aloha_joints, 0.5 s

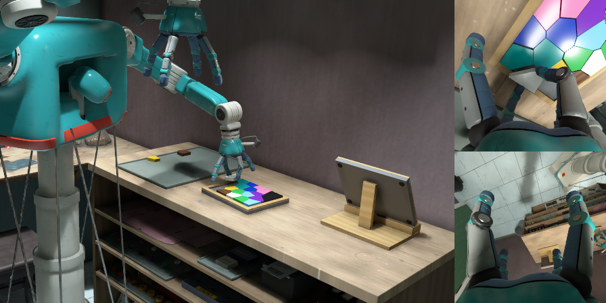R joints 108 59 -81 69 -69 105 125, 523 -295 504, 0 0 -100, 0 100 0, 126, tips 0 -73 123, 72 0 123, 0 72 123, -72 0 123. L joints 7 66 -28 103 -122 70 -6, 367 463 53, 14 0 -99, 84 -53 12, 30, tips 0 21 124, 82 0 118, 0 -22 124, -84 0 118. Torso joints 580. Base. Camera 985 -1274 676, -33 90 -28, 93 36 5
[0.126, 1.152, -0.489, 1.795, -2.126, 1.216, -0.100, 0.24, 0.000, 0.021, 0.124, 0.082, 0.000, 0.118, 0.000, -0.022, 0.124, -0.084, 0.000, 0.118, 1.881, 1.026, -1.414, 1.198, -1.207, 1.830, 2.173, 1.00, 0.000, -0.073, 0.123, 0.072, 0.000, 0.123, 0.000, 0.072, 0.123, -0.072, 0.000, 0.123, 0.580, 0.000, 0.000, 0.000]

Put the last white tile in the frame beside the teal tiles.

[0.154, 1.139, -0.494, 1.712, -2.022, 1.234, -0.184, 0.12, 0.000, 0.015, 0.121, 0.083, 0.000, 0.118, 0.000, -0.012, 0.120, -0.083, 0.000, 0.118, 1.881, 1.027, -1.414, 1.199, -1.207, 1.830, 2.173, 1.00, 0.000, -0.073, 0.123, 0.072, 0.000, 0.123, 0.000, 0.072, 0.123, -0.072, 0.000, 0.123, 0.580, 0.000, 0.000, 0.000]
